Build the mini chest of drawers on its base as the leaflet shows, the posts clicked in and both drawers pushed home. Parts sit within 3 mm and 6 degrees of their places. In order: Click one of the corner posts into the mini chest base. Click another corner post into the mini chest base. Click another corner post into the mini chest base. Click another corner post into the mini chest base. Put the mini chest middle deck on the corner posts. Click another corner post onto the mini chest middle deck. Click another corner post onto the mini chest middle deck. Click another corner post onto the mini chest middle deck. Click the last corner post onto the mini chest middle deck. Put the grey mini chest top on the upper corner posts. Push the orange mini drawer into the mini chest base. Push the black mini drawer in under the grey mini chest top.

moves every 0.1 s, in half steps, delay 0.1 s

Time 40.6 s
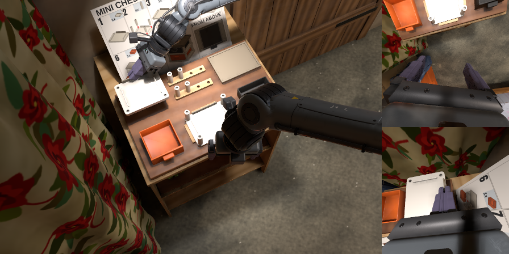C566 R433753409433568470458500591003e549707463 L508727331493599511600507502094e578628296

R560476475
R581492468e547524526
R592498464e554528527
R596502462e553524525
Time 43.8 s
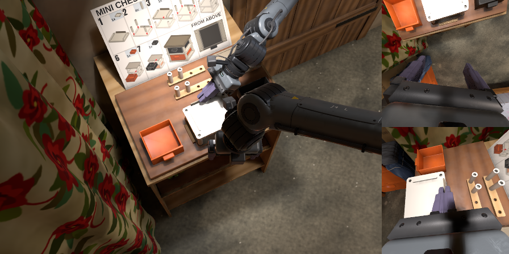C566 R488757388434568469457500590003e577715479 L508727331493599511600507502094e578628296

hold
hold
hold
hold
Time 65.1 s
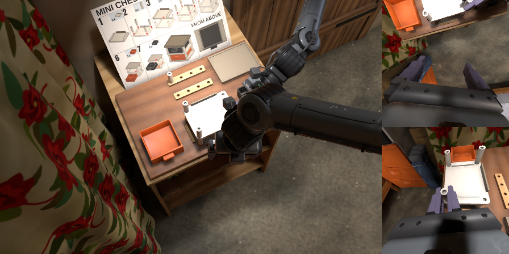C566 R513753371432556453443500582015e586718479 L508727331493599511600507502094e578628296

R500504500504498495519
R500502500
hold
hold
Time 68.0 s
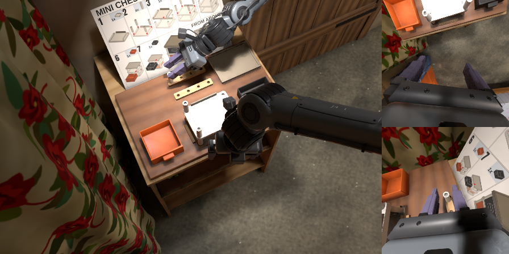C566 R460765417422558476470500595034e572710483 L508727331493599511600507502094e578628297

R495532498
R497516499
R499508498
hold
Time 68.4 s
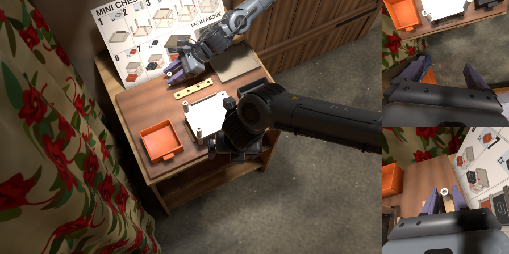C566 R459770416422558476470500595034e572711481 L508727331493599511600507502094e578628297

hold
hold
R501500502500500500466
hold
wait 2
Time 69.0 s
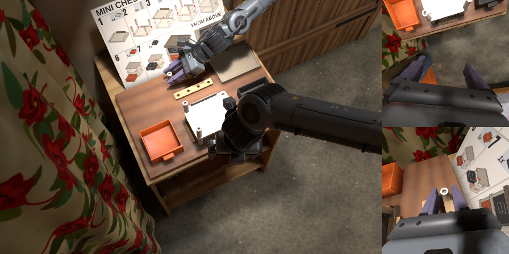C566 R459770416422558476470500595034e572711481 L508727331493599511600507502094e578628296

hold
hold
hold
hold
R500492500
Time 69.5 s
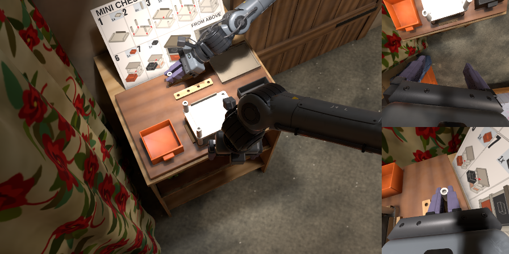C566 R459770416422558476470500595015e572711481 L508727331493599511600507502094e578628296

R500478500
R500454500
R499428498e499484519
R503414498
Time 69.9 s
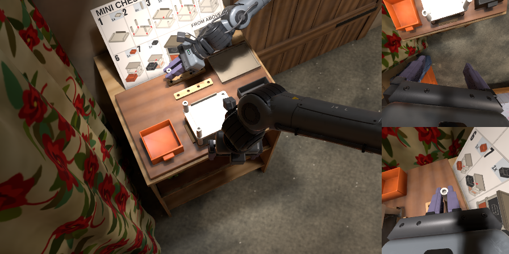C566 R459762416422558476470500595015e571709483 L508727331493599511600507502094e578628296

R512410493
R531422482500498500500
R556446468500492500500
R574470460500488500500e524488523
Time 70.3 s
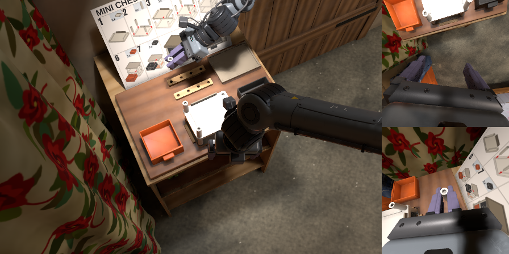C566 R465744413422558475469500595015e571704489 L508727331493599511600507502094e578628296

R585490454500486500500e529496518
R587500451500486500500e529498516
R589502450500486500500e530500513
R587502451500486500500e528504509
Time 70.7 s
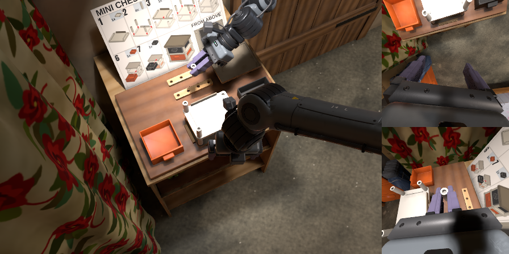C566 R486742402426558466458500591015e579702494 L508727331493599511600507502094e578628296

R585502454498488501500
R572512461498490501500
R550526471500492500500
R530532483
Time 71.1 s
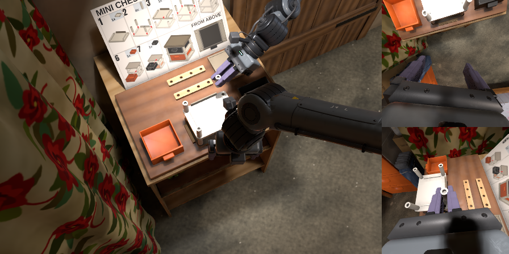C566 R502745393429558460451500587015e585705494 L509727331493599511600507502094e578628296

R512528493500498500500
R502518499
R500508500
R500504500
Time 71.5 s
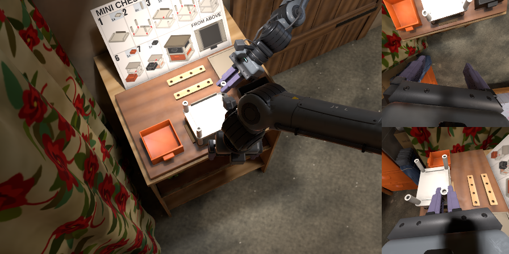C566 R503749392429558459450500587015e586706493 L508727331493599511600507502094e578628296

hold
hold
hold
R498506501
R498514501
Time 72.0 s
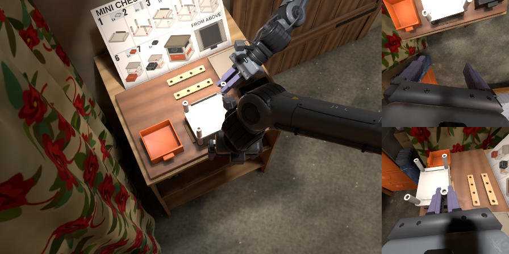C566 R503750393429558459450500587015e586707493 L508727331493599511600507502094e578628296

R500516500
R502516499
R502518499
R500522500
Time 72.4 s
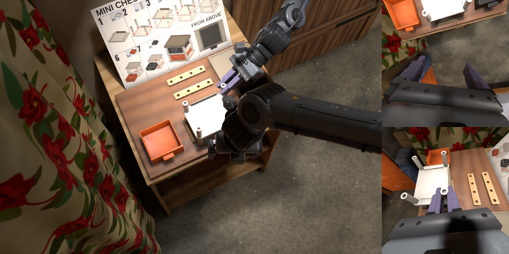C566 R504753393429558459450500587015e587707493 L508727331493599511600507502094e578628296

R501520502
R503526501
hold
hold
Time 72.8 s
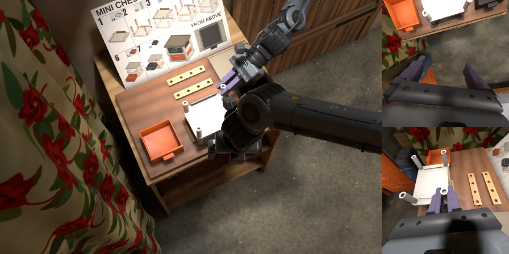C566 R503753393428556459450500587015e588708492 L508727331493599511600507502094e578628297

R501514502
R500504500502500496519
R500502500
hold
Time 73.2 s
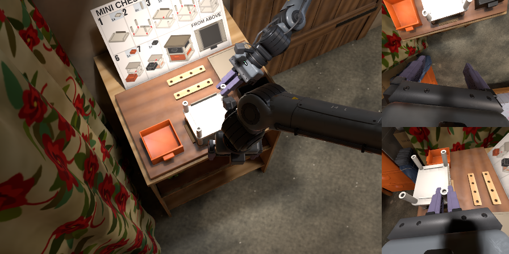C566 R503753393428556459450500587015e588708492 L508727331493599511600507502094e578628296

hold
R500500500
R500498500502500499500
hold
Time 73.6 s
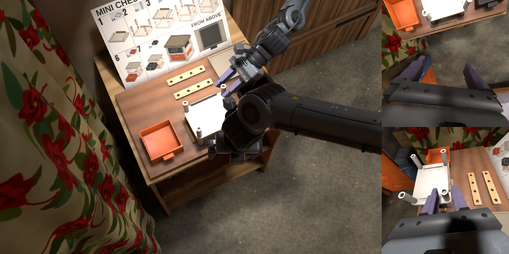C566 R503753393429557459450500587034e587708492 L508727331493599511600507502094e578628296

R500500500
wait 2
R500498500 L508502498502496499462
R500494500 L516504496503488501500
R503488501 L530506492505478502500
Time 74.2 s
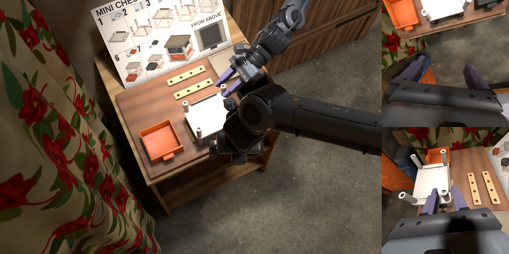C566 R503753393429558459450500587034e587708492 L510727331493599512600506505094e579628296

R504482502 L541508491508472502500
R504476502 L547508490508470502500
R505472502 L549508489508468502500
R504474502 L549508489510466501500
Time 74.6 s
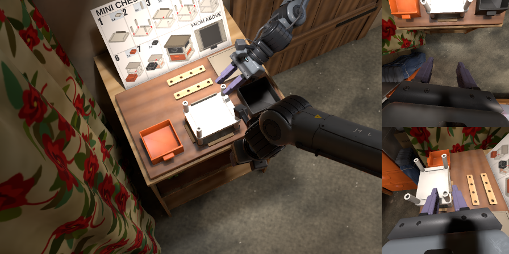C566 R504747393429558459450500587034e586705495 L520729328487598515595508530056e586629280

R500474500e498492505 L549508489510466501500
R497478499500498500500e496492505 L548508487508466502500
R498484497500494500500 L548508487508468502500
R494488494500492500500 L550510488510468501500
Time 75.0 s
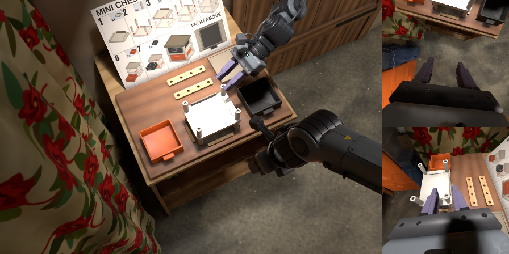C566 R504743393430558458448500586034e585703496 L531731326481597518584506554056e594632267

R492488493500490500500 L548508487510466501500
R492490493500490500500 L548508487509466500500
R491492496500492500500 L549508489507468501500
R494494497500494500500 L544508489508470502500
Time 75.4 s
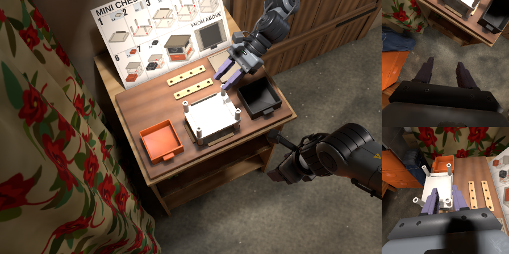C566 R502741392433557454443500582034e581700497 L540732323476595519569503572056e600635260

R495496496500494500500 L537508488508474502500
R496496498 L527506491504482500500
R497498499500498500500 L516504496502490499500
L506502499
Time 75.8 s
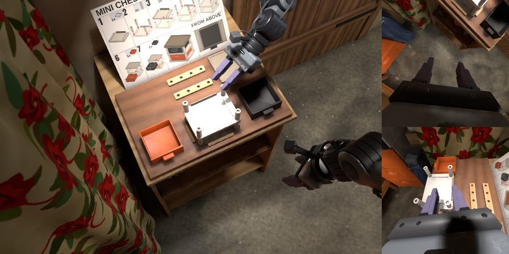C566 R501740391434558451440500580034e579699498 L548733321472594519556500583056e607637254

L502500499500498500500
hold
L500500500
B500500499
B500499493
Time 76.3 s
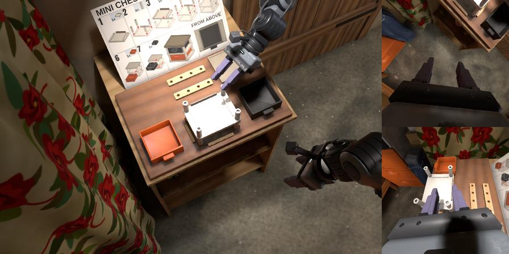C566 R501740391434558451440500580034e579698498 L548734321471594519555500584056e608638253

B500498480
B501497466
B501495453
B502494443
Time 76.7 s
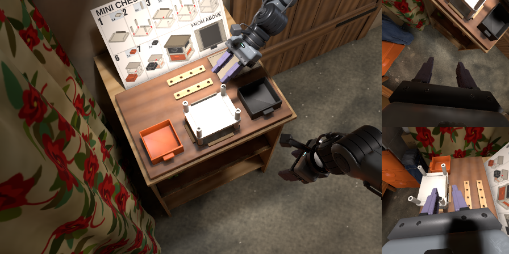C566 R502740402431558456446500584034e590698504 L543734329473594521561500579056e595638258

B502494436
B502493431
B502493429
B502493429
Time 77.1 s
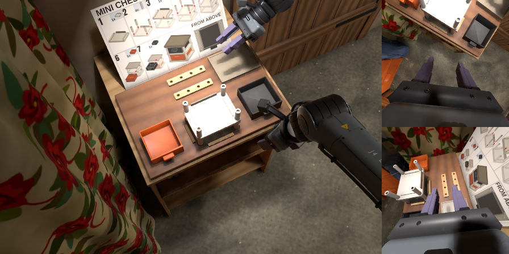C566 R506740428424557469462500592034e608698512 L534734348477594525574500567056e575638268

B501493434
R499500498 B501494441
B501495450
B501496461
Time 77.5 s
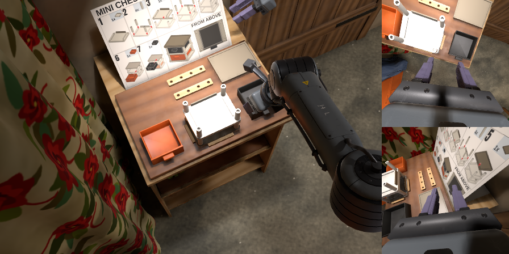C566 R518740460419558487484500599034e638698519 L527734376483594530587500549056e547638290

B501498475
B501499489
hold
hold
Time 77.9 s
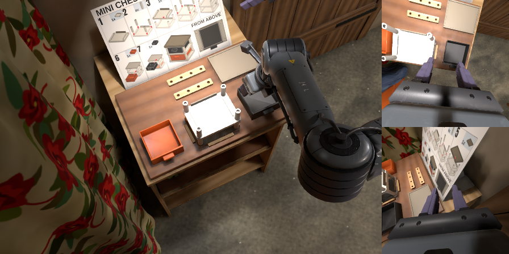C566 R522740468419557492490500600034e644698519 L526734384485594531590500543056e542638295

hold
hold
hold
R495506496500498500466 L501506511
R490516490501494497500 L503516526
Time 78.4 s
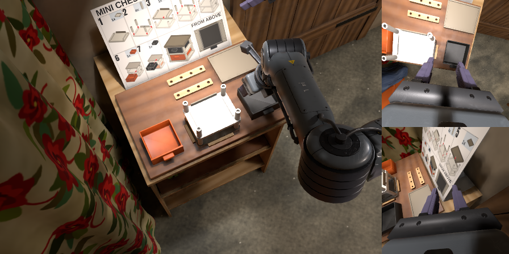C566 R522740468419558492490500600034e644699519 L526734384485594531590500543056e542638295

R481528479501488497500 L505528550
R473540472501484497500 L506538568
R466550464502480495500 L508546576500502500500
R464554461502478495500 L507552577
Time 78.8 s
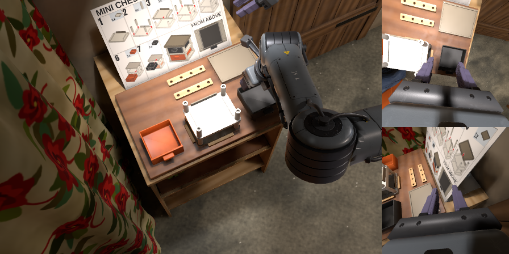C566 R517747463421559485480499598029e636705515 L527741396485594530590500543056e537644310

R464554461502478495500 L499560572
R467554461501478493500 L493566564
R471546466500480496500 L490564552e497538559
R476534474501486497500 L488556536e501532546
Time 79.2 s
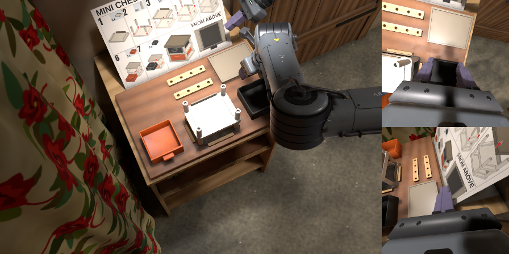C566 R509759454427563472464500593000e626711509 L527755412486594530590500543056e535654326

R487522485501490497500 L490538524
R492512491 L493522511
R497506495 L496510505
R499504498499498498500 L499504503
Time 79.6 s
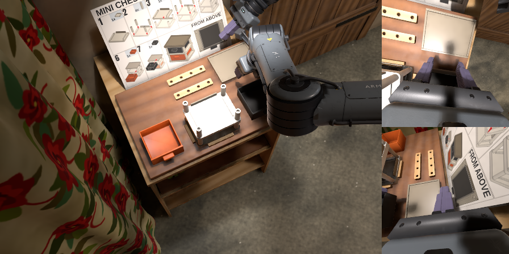C566 R506764451430564468458500591000e623712507 L525762416486594531590500543056e535658331

R498502501
L498500501
hold
hold
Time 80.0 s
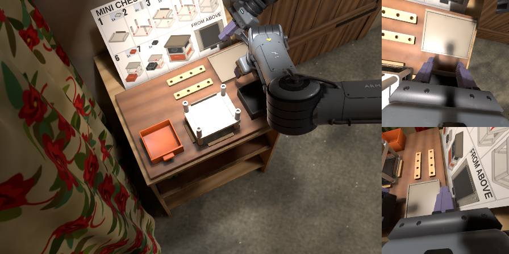C566 R506764451431564467457500590000e622712507 L525763417485594531590500543056e535658331

hold
R501508497 L499512503
R502520496 L498524504
R504532495 L499536503
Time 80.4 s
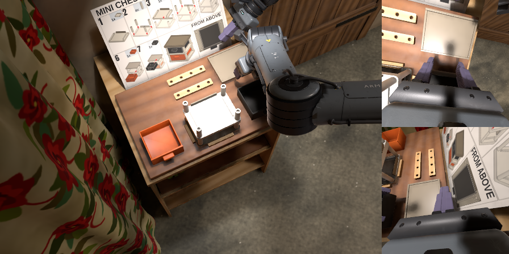C566 R506765450431564467457500590000e622712507 L524765417485594531591500543056e535659331

R502540496 L498542501
R500540496 L498544501
R501534497 L500542500
R502522496 L499530503
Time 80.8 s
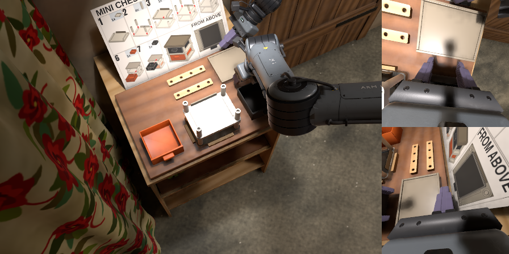C566 R506774449431564467457501590000e622714504 L524774417486594531591500543056e536665334

R505512493 L497518506
R502504492e506508490 L495508507
R503500494 L496502509
R505500493500500500500
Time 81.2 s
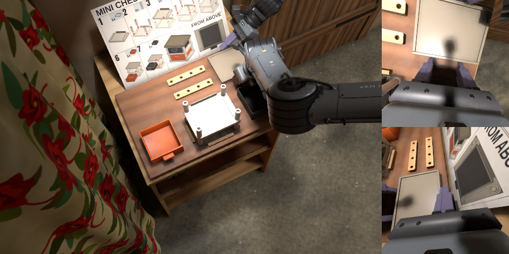C566 R507776448431564468458500591000e623716502 L524778418486594530590500543056e537668336

L498498508503500501500
hold
R504502491500498500500
hold
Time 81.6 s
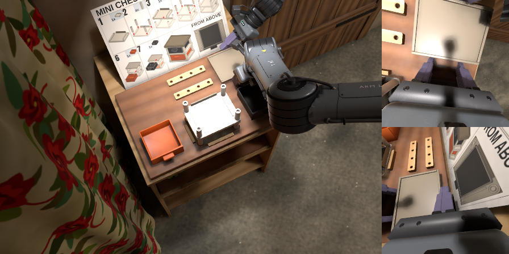C566 R507776448430564468458499591000e623716502 L524778418486594530591500542056e537669336

hold
R505490493 L497484506
R505474493 L497468506
R502448492 L494444506
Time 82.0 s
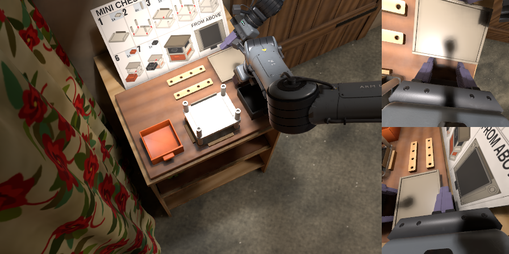C566 R507774448430564469458499591000e623716502 L524776418486594530591500542056e537668336

R502426492 L495422507
R503408494 L495404507
R504400491 L497396506
R498404480e477486513 L494398497
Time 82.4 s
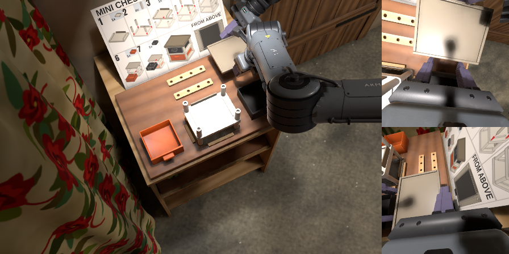C566 R507754448430564469458499591000e622710509 L524756418486594530591500542056e535655331

R495414466e467496498 L488406484e497436467
R486434443 L480428461e502444451
R480454424 L472450442e506462433
R475478404 L467472422
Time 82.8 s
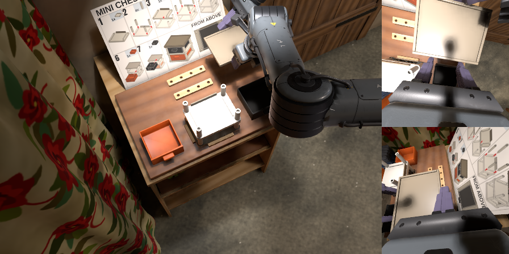C566 R503739439430564469458499591000e613711505 L520741409486594530591500542056e535644320

R471494397 L464488412
R471500392 L464498408
R471500392 L464498408
R471500392e446520425 L462498409
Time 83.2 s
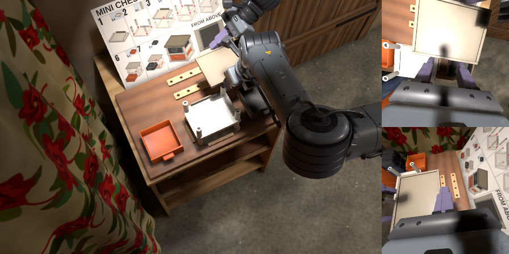C566 R496739417430564469458499591000e600716491 L513740387486594530591500542056e539642301

R471502392e449516426 L462498409
R472502398e452506431 L464498412
R476500408 L467498422
R483502425 L473502440
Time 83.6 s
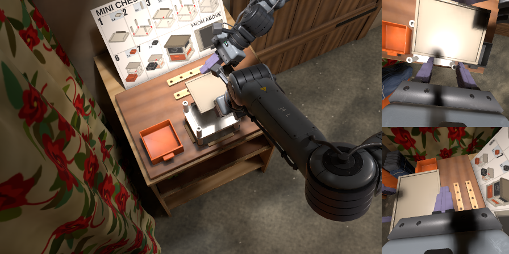C566 R490739399430565469458499591000e592718480 L507740369486594530591500542056e545642289

R489504444 L479504459
R496510468 L486508480e507498489
R502514483 L493512495
R504512491 L496508505
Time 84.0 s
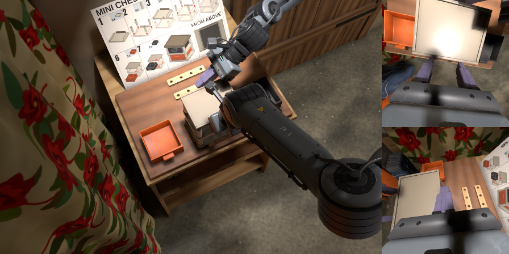C566 R487742390430565469458499591000e586717472 L504742360486594530591500542056e548642283

R502506492 L497504506
R502504492
L497500506
hold
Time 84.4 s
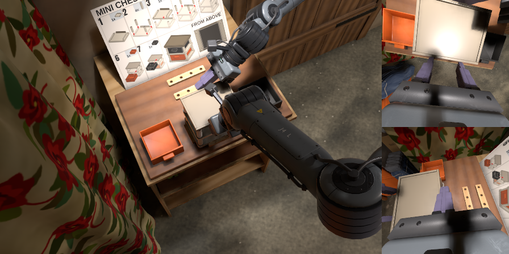C566 R487743390430564469458499591000e586717472 L504743360486594530590500543056e548643283

hold
hold
R504506495 L496500509
R505510497 L497506511
R504512495 L497508511
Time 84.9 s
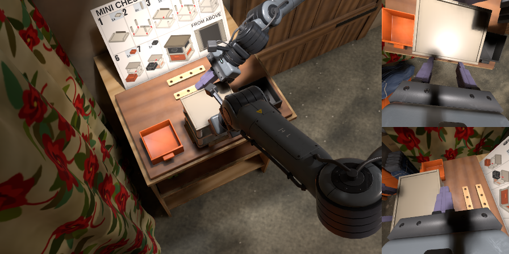C566 R487744391430564468458499591000e586717473 L504745360486594530591500543056e548643283

R503512494 L495510507
R503510494 L497508506
R505510493 L498508508
hold
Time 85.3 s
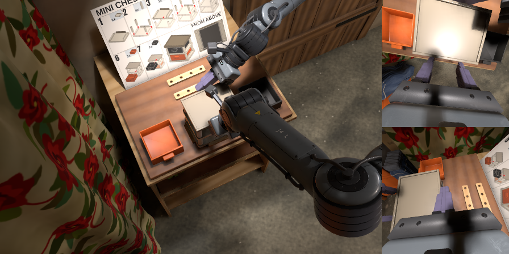C566 R487746391430564468458499591000e586717473 L504747361486594530591500543056e547644284

L497498506
hold
hold
R502502499 L500496500
R499502503 L502494495
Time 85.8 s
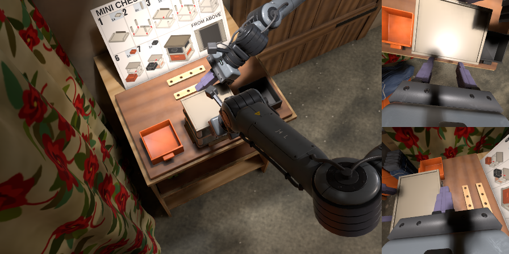C566 R487746391430564468458499591000e586717473 L504748360486594530591500542056e547645284

R496502509 L504496491
R495500512 L504498491
R496500509 L503500494
R498500505
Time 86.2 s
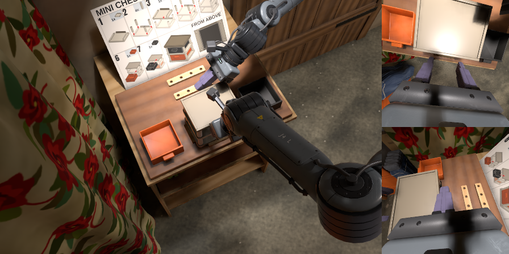C566 R486746392431564468457500590000e586717474 L504747359485594531591500543056e549645281

L501498497
R498500501
L500500500
hold
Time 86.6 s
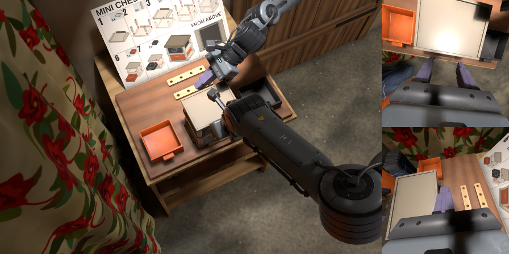C566 R486746393431564468457500591000e586717475 L505747358485594531590500543056e549645281

hold
hold
R502494503 L505498488504500502500
R506486510 L505494476509500504500
R511478519e514504508 L492498470515500506500
